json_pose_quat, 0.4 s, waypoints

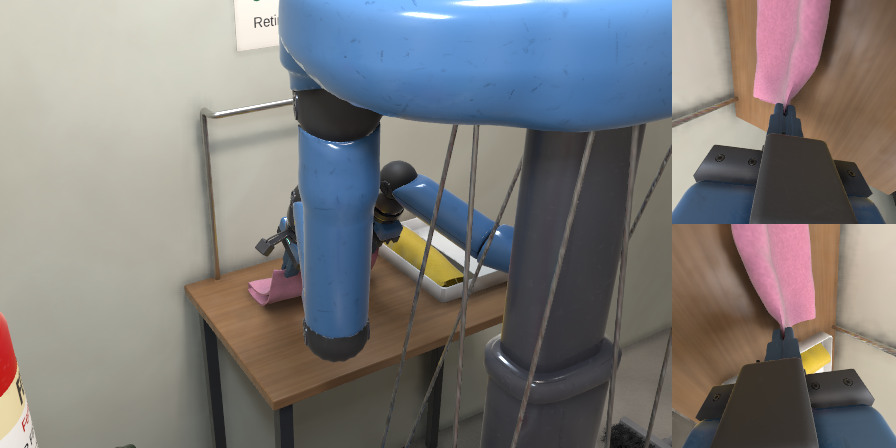R 507 -87 906, 47 1 -89, 89 1 47, 5. L 505 96 906, 46 0 -89, -89 -1 -46, 4. Base. Camera -696 639 1693, 78 -42 -46, -48 -88 0
{"right": {"position": [0.507, -0.087, 0.906], "rotation": [0.167, 0.683, 0.690, 0.172], "gripper": 0.005}, "left": {"position": [0.505, 0.096, 0.906], "rotation": [0.169, -0.689, 0.685, -0.167], "gripper": 0.004}, "base": [0.000, 0.000, 0.000]}

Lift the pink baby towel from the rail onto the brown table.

{"right": {"position": [0.409, -0.088, 0.841], "rotation": [0.147, 0.689, 0.694, 0.150], "gripper": 0.000}, "left": {"position": [0.407, 0.095, 0.840], "rotation": [0.146, -0.694, 0.689, -0.148], "gripper": 0.000}}
